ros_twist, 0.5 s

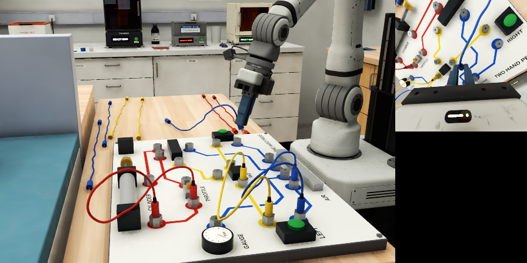R 421 178 125, 30 6 -95, -62 -75 -25, 12. Base. Camera 701 1074 402, -18 -93 -31, -98 19 0

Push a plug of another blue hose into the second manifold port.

twist: {linear: {x: -0.113, y: 0.181, z: -0.018}, angular: {x: -0.61, y: -0.46, z: 0.47}}
gripper: {position: 0.000}
cmd_vel: {linear: {x: 0.000, y: 0.000}, angular: {z: 0.000}}
